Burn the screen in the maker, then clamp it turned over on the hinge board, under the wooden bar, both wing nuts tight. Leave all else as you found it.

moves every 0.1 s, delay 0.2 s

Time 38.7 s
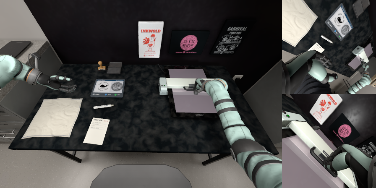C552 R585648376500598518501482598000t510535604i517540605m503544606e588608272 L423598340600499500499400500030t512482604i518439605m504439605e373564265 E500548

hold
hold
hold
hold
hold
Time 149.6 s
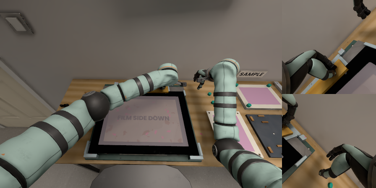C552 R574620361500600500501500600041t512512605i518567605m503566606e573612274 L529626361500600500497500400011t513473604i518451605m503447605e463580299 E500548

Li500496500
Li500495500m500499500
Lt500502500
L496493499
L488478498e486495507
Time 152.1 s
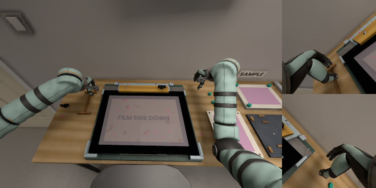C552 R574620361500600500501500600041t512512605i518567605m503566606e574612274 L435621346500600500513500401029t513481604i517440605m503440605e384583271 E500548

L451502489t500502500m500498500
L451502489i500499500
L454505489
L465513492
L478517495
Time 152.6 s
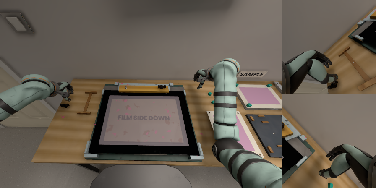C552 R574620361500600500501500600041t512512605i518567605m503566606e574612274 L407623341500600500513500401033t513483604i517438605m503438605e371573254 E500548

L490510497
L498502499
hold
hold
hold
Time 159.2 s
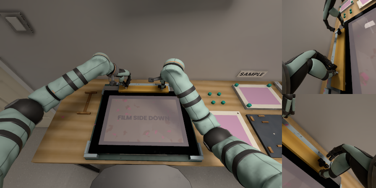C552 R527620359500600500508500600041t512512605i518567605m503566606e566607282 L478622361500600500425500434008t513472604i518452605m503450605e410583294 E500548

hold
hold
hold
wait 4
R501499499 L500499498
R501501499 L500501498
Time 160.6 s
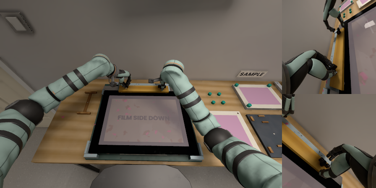C552 R527621359500600500508500600041t512512605i518567605m503566606e566608281 L478623361500600500425500434008t513472604i518452605m503450605e410584294 E500548

R500503498 L500502499
R500503498 L500503499
R500503499 L500503498
R500502499 L500502498
L500502499
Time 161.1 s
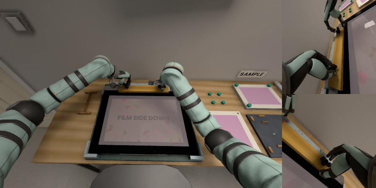C552 R527624359500600500508500600041t512512605i518567605m503566606e567608280 L478625361500600500425500434008t513472604i518452605m503450605e410584293 E500548

L500501499t500487496m501508497
hold
R500499499
hold
hold
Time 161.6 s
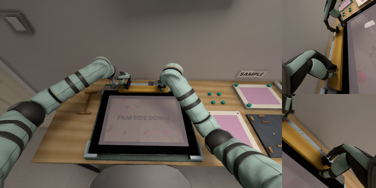C552 R527625359500600500508500600041t512512605i518567605m503566606e567608280 L478626361500600500425500434008t513471604i518452605m503449605e410585293 E500548

hold
Lt500493498i499504499m500504499
Lt500499500i500501500m500501500
Lt500501500i500499500m500499500
Lt500502500i500499500m500499500
Lt500502500i500498500m500498500
Lt500503500i500497500m500497500
Lm500497499
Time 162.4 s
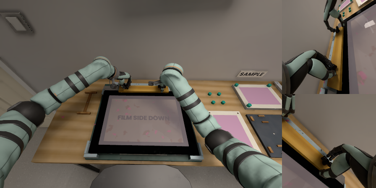C552 R527625359500600500508500600041t512512605i518567605m503566606e567608280 L478626361500600500425500434012t513473605i518451605m503448606e410585293 E500548

Li500498499
Li500498500m500500499
Li500498500
R502499498 L501498498t500502500i500497500m501499500
R504499497 L501496496
R510499494 L502495489t500504500i500495500m500496500
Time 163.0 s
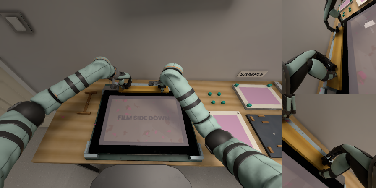C552 R527625359500600500508500600041t512512605i518567605m503566606e567608280 L478626361500600500425500434018t513476604i518447605m503445605e410585293 E500548

R518499489 L505497479m500497500
R517499483 L499498474t500504500i499495500m500497500
R504498477 L485498479t500504500m500497500
R488499478500501500500i499497500 L475499491t500504500i500496500m500498499
R474499486i499495500e487502500 L470499505t500505500i500496500m500499499
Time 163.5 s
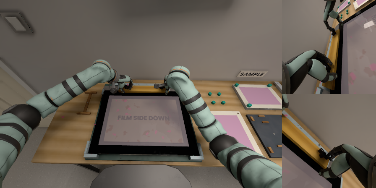C552 R533625354500600500508500600043t512512605i518569606m503566606e571611275 L479625353500600500425500434028t513480604i518441605m503438606e406586290 E500548

R468498497i500494500e492492513 L474499517t500505500i500495500m500499499
R471499510e492487521 L483499526t500505500i500496500m499499499
R481500521 L498500527t500503500
R496500526i500501500m501503500 L514500520m499497500
R513499522i500502500m501504500 L525499507m499499501
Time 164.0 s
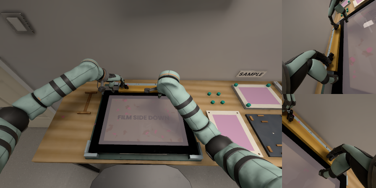C552 R522625351500600500509500600039t513512605i517565605m503564606e567611279 L467625358500600500425500434039t513486604i518435605m504436604e401584289 E500548

R527499512m500505500 L530499491i500497500m500500501
R533498499 L526498478
R531497487 L515497469i501497501m500501500
R520498478e517507485 L500497470
R504498474m500499500 L485498479
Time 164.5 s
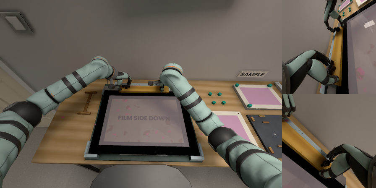C552 R529625359500600500509500600042t513512605i518566605m504568606e571607280 L478626358500600500425500434043t512488604i517433605m503433605e408585291 E500548

R488499477m500498500 L476499491i500501500
R475499485i500496500 L472499506m501504499
R469499497i500495500 L475500519m500505499
R470499510 L484500528
R479499520 L499500529m499501500
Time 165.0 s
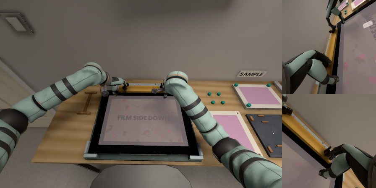C552 R528625349500600500509500600043t513512605i517569606m504567606e572612275 L470626352500600500425500434044t513488604i518433606m505431605e399585287 E500548

R495500525i500501500 L515499522m499499501
R512500522m500504500 L525499508m500498501
R526499513m500504500e519493506 L530499492
R532498501i500501500m500503500 L526498479
R531497488 L516497470i500497500
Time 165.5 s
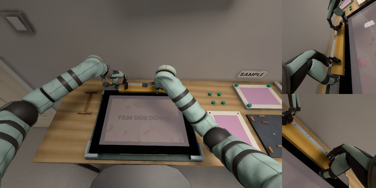C552 R522626358500600500509500600040t513512605i517565606m504565605e567607282 L472626363500600500425500434040t513488605i518435606m503435605e408583292 E500548

R521497478 L501497470i500499499
R505498474m500499500 L486499477i500501499
R490499477500496500500m500498500 L477499489499497500500i500501500
R478499484500489500500i500496500 L473499504499491500500m500504499
R473499495499484500500 L477499516500486500500
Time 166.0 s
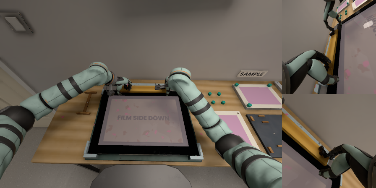C552 R533625352500600500509500600044t513512605i518569606m504568605e575610276 L476626350500600501425500434044t513488605i517433605m503431606e402585288 E500548

R475499507499482500500i501496500 L486499525500484500500m499504499
R485500518500481500500i501499499 L502500525500484500500m499500500
R501501525500481500500i500501500 L518500518500484500500m499499500
R518500525500482500500m500504501 L529500506500484501500m499498500
R532499519500482500500 L536500492500484501500m500498500
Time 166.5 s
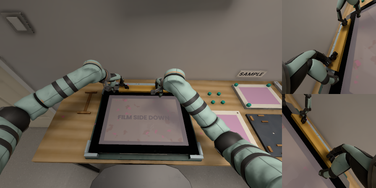C552 R522625353500600500480500598039t513512605i518565605m504564605e576607280 L468626359501600500443500418040t513488604i518435605m504435605e403585289 E500548

R537497508500482501500 L533498481501484500500i501497500
R534497495501482501500 L522497473501485500500
R523497483501482500500 L507497472500485500500
R508497475500482500500m500499500 L489498477500484500500i500501500
R492498475499482500500i500496499m500499499 L477499487500484500500m500504500
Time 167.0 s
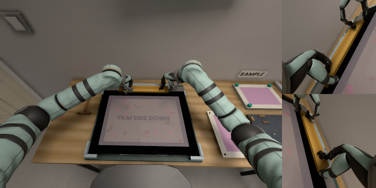C552 R536626359500600500447500585043t513512605i518569606m504568606e588600280 L482626354500600500471500404044t513488605i518432605m503431605e413590290 E500548

R480499481500482500500i501495499 L472499501500485500500m500505500
R475499493500482500500 L475500513499484501500m499504500
R476500509499481500500i501500500 L487501522499484500500m499501500
R486500524499481500500 L505501525500485500500m499499500
R500500533500482500500i500501501m500503501 L521500522500484501500m499498500
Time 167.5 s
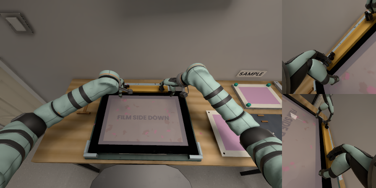C552 R531625350500600501421499562040t513512605i518565605m503565605e591600281 L472626352500600500500500400041t513488604i518433605m504435605e410593288 E500548

R513499533500482500500 L532500513500484501500i500497500m500498500
R524498525500482500500 L537498500500485500500
R527498511501482500500 L531497488500485500500i501498500
R525497494501483500500m500499500 L517497478501485500500i501500500
R517497481501483499500 L502498475501485500500i500501500
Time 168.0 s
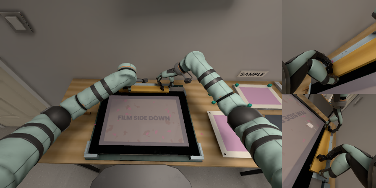C552 R533626364500600499405500530043t513512605i519568606m504568605e583589293 L484626360500600499530499405043t513488605i517432605m503433605e430593293 E500548

R504498475501482499500i499496499 L486498478500484500500m500505500
R495499477500485499500i500496499 L481499485500487500500m499506499
R495499486500492500500 L486500492m497507499
R495499494i501501500 Lm497502500
Ri501501500 Lm497500501
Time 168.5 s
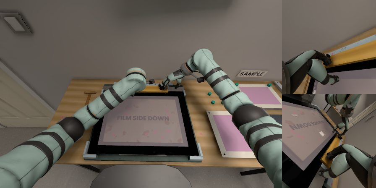C552 R539626357500600501400500498040t513512605i517564605m503565605e585589292 L483625351500600501555500416042t513488604i518433605m507434605e437602287 E500548

Rm501505501
Rm502508501 Lm496497502
R496499498t500503500i500498501m502505501 L496503498t500498500i500502500m496499502
R496494498t500505499i500498500m501502500 L495497498t500494500i500504500m497500501
R494488499t501511498i499493499m501498500 L494492499t501485498i500510499m498503500
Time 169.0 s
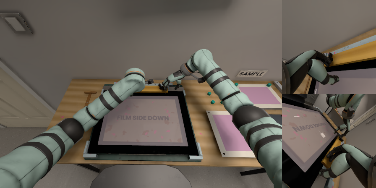C552 R539626357499600501400499496038t513512605i518566605m502561604e585589292 L482625351500600501556501417040t513488605i518433605m506438604e436602287 E500548

R488488502t501520496i499488498m500493499 L494491506499499499500t502475493i499517496m500507498
R483493505t502521494i499486497m500490498 L494493514t502474491i499518495m500510497e497486512
R481497508t499496501i500502501m500501501 L493496519t499507502i500496501m500499501e493483515
R479499508t499489503i501505502m500503502 L493498520t499515505i501491503m500496502e494484513
R483502505 L493501516e495488509
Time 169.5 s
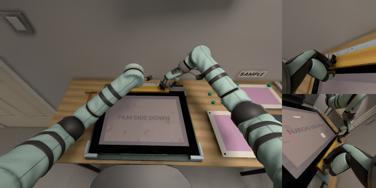C552 R535622358500600500400500496012t514530602i517554604m503556604e584587295 L481622354500600500557500418006t514465600i517450602m504444603e438600289 E500548

R489505502t500496501i500501500m500500501 L495504511t500506501i500498501m500500501
R495510500i500499500m500501500 L496509505i500497501m500501500
R499513500500503499500t500502500i500498500m500502502 L498510501500502500500t500499500i500501500m500502500
R501513500499520499500t500505500i500498500m500504503 L500507501500517500500m500502500
R503511500498539499500t501512498i500494499m500503504e517524478 L500502501500534500500t500498500i500502500m500503500
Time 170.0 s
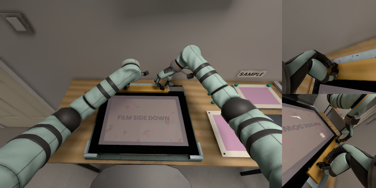C552 R528624362499600501400499496022t513521604i518558605m504553602e577586298 L478625362500600500557500418025t513479604i518442605m503441606e436595294 E500548

R504511500498548499500t502522493i499487496m500500504 L500500501500542500500t500497500m500502500
R504511500499550499500t504531486i499481493m500496502 L501499501500544500500t501486496i500509498m500505498
R504510499499550500500t505527489i500488495m500497503e506520481 L502499500500544499500t501475491i500517495m500508497
R502510499499550500500t506520492i500496499e494521485 L502499500499544499500t501470487i500521492m500509496
R503509498498551500500t502484505i501512504m499506505e483520489 L502499500499544500500t500476490i500519493m500506498
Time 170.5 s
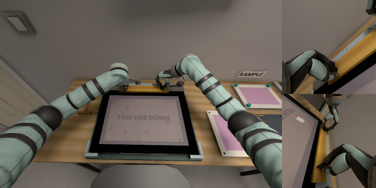C552 R528625363500600501420500559007t509528603i517545602m504550599e585595290 L477627363499600500501500400021t515478604i517442605m504445605e420591294 E500548

R505509498499551501500m499508507 L503498499500544500500t498481493i500517495m500502500
R505509498499543500500m499509508 L504498499501538499500t495485495i501515496m500499501
R506509497499523500500t501488503m499511508 L504498499500520499500t494489497i502513497
R506509496t501486503i499505501m499513509 L504498498500506500500t492493498i503511498m500498501
Rt501484504i499506502m499514510 Lt491495499i503509498m500497501
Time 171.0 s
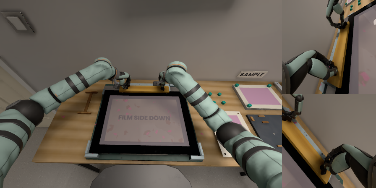C552 R528625362500600501497499600003t512534601i518551604m504547598e576603285 L478627362500600500430500428011t522471603i514443605m503453603e411584294 E500548

R503499499500500500500t501482504m498516510 L503498499500500500500t491497500i503508499m500497502
Rt501480505i499507502m498517511 Lt491496499m500498501
Rt500480503m498521509 Lt491496499i503507499m500497501
Rt500499500m499520508 Lm500498500
Rt499507499m499521507
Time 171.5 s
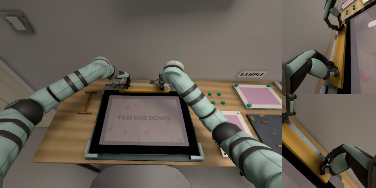C552 R527623362500600502501498600019t513521605i518555606m503550603e574604285 L477627363501600500428501430015t522473604i515443606m503449604e410583294 E500548

Rm499521507 L503499498t491497499
Ri499502500m499522506 L503499498500516501500t491498499i502506498m500499500
Rm499523507 L502499498500537501500t491499500i502505499
Ri499501500m499524506 L503499498500536500500t491501500
Rt500501500m499525506 L503499498500519500500
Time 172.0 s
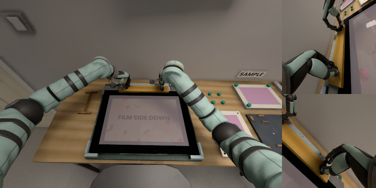C552 R527623362500600502501498600019t512522605i518557606m503551604e574604285 L477627363501600500423501437016t522473604i515442606m503447604e411583295 E500548

Ri499501500m499526506
Rm499527506
Rt500501500i499500500m499528506 Lt489499500i504507499
R504503500t500498500i499503500m499532505 L503499496500507501500
R504500500t500500499i499501499m499531505 L503499496500513502500
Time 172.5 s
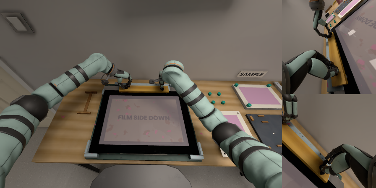C552 R527623362500600502501498600018t513523605i518557606m503551604e573604285 L477627363501600500407501463016t524473603i514441606m503447604e414581297 E500548

R506500500499498500500t500495500i499505499m500533502 L503499496500517502500
R507498498499494501500t500495500m500502498 L503499495500519501500
R507497496499480500500t499502499i501500500m501501498 L503500493500519501500t488500500i503505499
R505497496499462500500t499517494i500487497m501500498 L503500493500519501500
R505497497499452500500t499530487i500478493m500498498 L503500493500519501500
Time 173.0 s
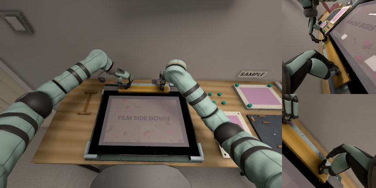C552 R528623361500600500493500600036t517521604i517561605m503579608e575603283 L478626362501600501401501485016t526473603i514443606m503447604e417580297 E500548

R505497498500448500500t498536483i499475491m500494499 L503500493500519501500t488498500i504506499
R503497499501449501500t499519490i500487495m500493500e505483513 L503500493500515501500t488495499i504508498m500501500
R501497498500452501500t500509495i500491496m500494499 Lt488492499i504509498m500503500
R499496498500464501500t497475507i502512503m500486499 Lt487493499i504508499
R499496498501480501500
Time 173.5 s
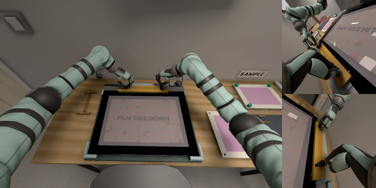C552 R529623361501600499417501556005t516543597i517548603m504574606e585595287 L478626362500600501400500509016t527474603i513444605m503447604e423578300 E500548

R500498498500491500500 L500500493499504501500
R501498498
Lt487496500i504507499
Lt486497500i504506499m500499500
Lt486497500
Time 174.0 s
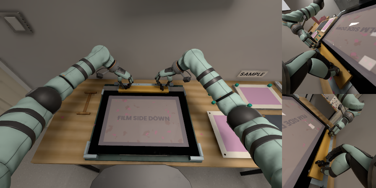C552 R529622361500600499405501530029t513519604i518560605m503561605e582590291 L478626362500600501401500510015t527474604i513443606m503449605e424578301 E500548

L500500493t486498500i504505499
hold
R499498496
Lt486499500
hold
R500497498
